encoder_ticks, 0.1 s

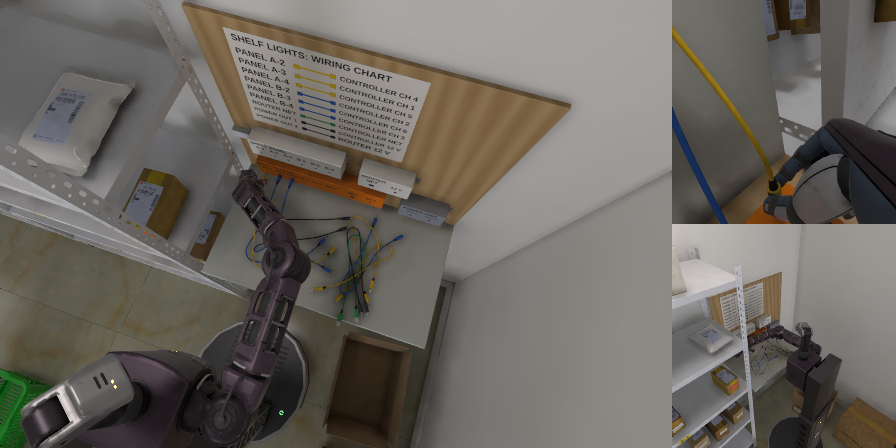R joints 93 5 -117 63 78 -35 -39, 654 58 949, 68 -29 -67, 0 92 -40, 2, tips 11 29 105, 13 49 106, 5 37 55, -9 35 49, -19 34 44. Torso joints 694. Base. Camera 250 -314 1977, 31 10 -94, 31 -95 1
3104,2100,722,2770,2931,1650,1602,2,11,29,105,13,49,106,5,37,55,-9,35,49,-19,34,44,694,0,0,2048

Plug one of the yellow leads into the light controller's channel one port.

3104,2101,722,2771,2930,1650,1603,0,12,35,103,14,42,104,5,37,56,-9,35,50,-18,34,45,694,0,0,2048
